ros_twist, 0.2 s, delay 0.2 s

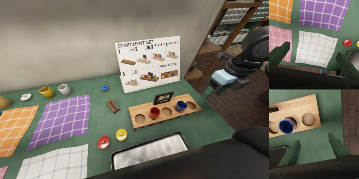R 375 -393 160, 0 -1 -100, 7 -100 1, 66. L 359 330 280, -1 0 -100, 0 -100 0, 110. Base. Head -12 48. Camera 207 -17 462, 65 -14 -74, -21 -98 0

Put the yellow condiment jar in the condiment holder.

right_twist: {linear: {x: 0.000, y: 0.000, z: 0.000}, angular: {x: 0.00, y: 0.00, z: 0.00}}
right_gripper: {position: 0.066}
left_twist: {linear: {x: 0.063, y: 0.026, z: -0.033}, angular: {x: 0.00, y: -0.09, z: 0.04}}
left_gripper: {position: 0.110}
cmd_vel: {linear: {x: 0.000, y: 0.000}, angular: {z: 0.00}}
head: {pan: 0.00, tilt: 0.00}
